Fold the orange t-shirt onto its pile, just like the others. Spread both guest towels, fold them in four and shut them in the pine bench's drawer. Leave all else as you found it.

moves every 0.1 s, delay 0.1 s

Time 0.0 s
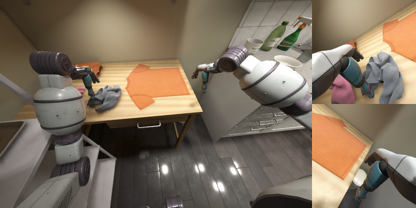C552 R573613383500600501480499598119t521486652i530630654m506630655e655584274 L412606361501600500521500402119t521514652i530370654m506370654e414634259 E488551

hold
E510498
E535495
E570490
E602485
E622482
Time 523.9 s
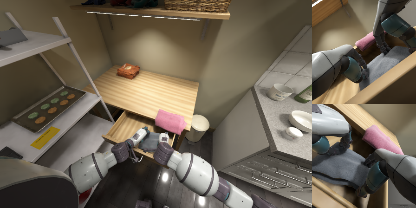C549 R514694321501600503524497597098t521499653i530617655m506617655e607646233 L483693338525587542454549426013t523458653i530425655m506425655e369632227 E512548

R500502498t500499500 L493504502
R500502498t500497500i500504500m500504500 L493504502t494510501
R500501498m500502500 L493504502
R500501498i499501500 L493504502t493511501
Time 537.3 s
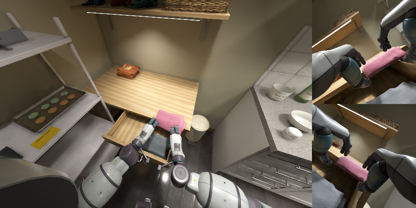C549 R531668329507570571507429570061t521518653i530599654m506599654e629634220 L499668342533569565468573439057t522480653i530403655m506403655e396647205 E512548

R511499512492499501500t500496500i500504500m500504500 L507499512493500503500t500504500i500496500m500496500e477492549
R511498511492499501500t500499500i500501500m500501500 L508498511494500503500t500501500i499499500m500499500
R510498511492499501500t500496500i500504500m500504500 L508498511493500504500t500504500i499496500m500496500
R510498512492499501500t500499500i500501500m500501500 L507498512493500504500t500501500i500499500m500499500
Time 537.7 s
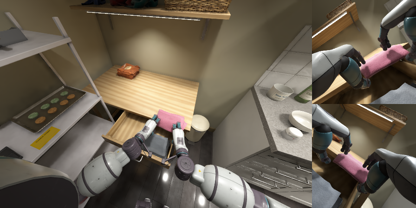C549 R535668332505577564506436577067t521514653i530602654m506602654e633630223 L502668346530575559465566433063t521483653i530400655m505400655e386644224 E512548

R510498513492499501500t500496500i500504500m500504500 L507498513493500504500t500504500i500496500m500496500
R510499511492498500500t500499500i500501500m500501500 L507499512493500503500t500501500i500499500m500499500
R507500507494499500500t500496500i500504500m500504500 L505500508494500503500t500505500i500496500m500496500
R503502504495500501500t500499500i500501500m500501500 L502502503495501503500t500502500i500499500m500499500
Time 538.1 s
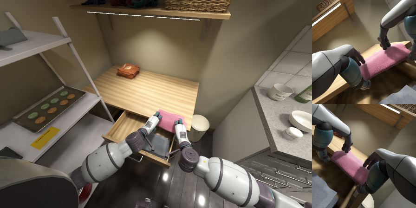C549 R540668337504584554505446584073t521512653i530605654m506605654e636626227 L505668351526583550462556427068t521486653i530397655m505397655e384643239 E512548

R499503501495500501500t500496500i500504500m500504500 L500503501496501502500t500505500i500496500m500496500
R499503501495500500500t500499500i500501500m500501500 L500503501496500502500t500501500i500499500m500499500
R500503502496500500500t500497500i500502500m500502500 L501504502495500502500t500502500i500498500m500498500
R501504503496500500500 L501504502496500502500
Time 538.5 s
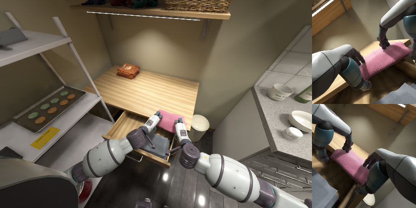C549 R540669338503588548505452587079t521509653i530608654m506608654e637625229 L505669351523586545460551424075t521490653i530394655m505394655e383641246 E512548

R501503504e501497507 L501502503497500502500
R500501505498500500500i500501500 L502501504t500501500i500498500m500499500
R500500505m500501500 L503500505m501498500
R500501506t501499500i500502500 L503501505t500502500e501499508
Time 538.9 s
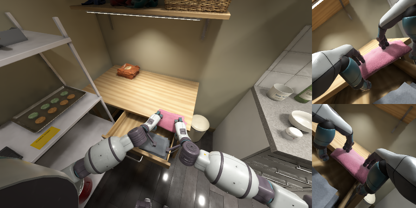C549 R540670339503589545505455589081t521507653i530609654m506609654e637624232 L506670353521588542459547422077t521491653i530393655m505393655e383640250 E512548

R501501506m500502500 L503500505i500499499e501499509
R501500506499500500500t500499500m500502501 L503500506499500500500i500498499m500498500e502499508
R501500506t500499500i499501500 L503501506
R501499507t500499500i499501500m500502500 L503499506
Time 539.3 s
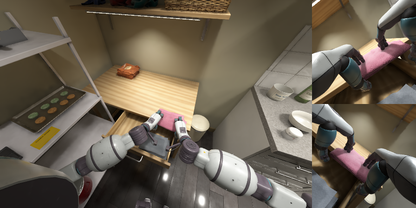C549 R540670342503589545506455589083t521506653i530610654m506610654e637624233 L507670355521589541459546422080t521492653i530391654m506392655e384640253 E512548

R500501506m500501500 L502501505499500501500
R500500506499500500500t500499500i500502500m500502500 L502500505t500501500i500500501m500499500
R500501506 L502500505
R500501506t500499500 L503500505m499498500
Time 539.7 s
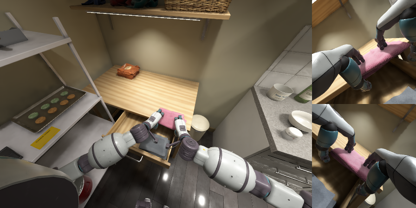C549 R540670344503590544506456590086t521506653i529612654m506612655e636624235 L508670357521589541459546421082t521492653i530390655m506390654e385641255 E512548

R500501506t500499500 L503500505
R500500506499500501500i501500501 L503500505499500500500
Rm501500500
R500500502 Lm501500500
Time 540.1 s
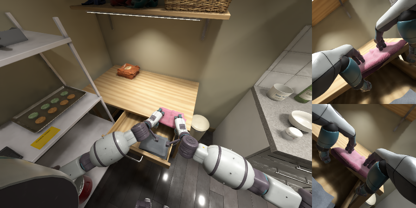C549 R540670346503590543506457590087t521505653i530612655m506612655e635624236 L509670359521589540459545421082t521493653i530391655m505389654e387641257 E512548

Li500499500m500501500
Lm500501500
Ri500500499m500499500 Lm500501500
R501501501500499500500t500498500i500501499m500501500 L500501501t500502500i501499499m501500500
R503500502499498500500 L501501503500499501500
